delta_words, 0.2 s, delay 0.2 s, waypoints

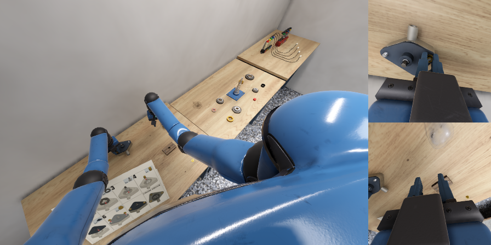R -170 752 521, 0 100 0, 97 0 24, 37. L -445 856 368, 0 100 0, -68 0 -73, 12. Base. Head -28 55. Camera 910, 0 82 57, 100 0 0

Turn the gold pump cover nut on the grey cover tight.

R down 1 tipaway 0 L up 1 tipaway 0 open 8 B500500500 E501500
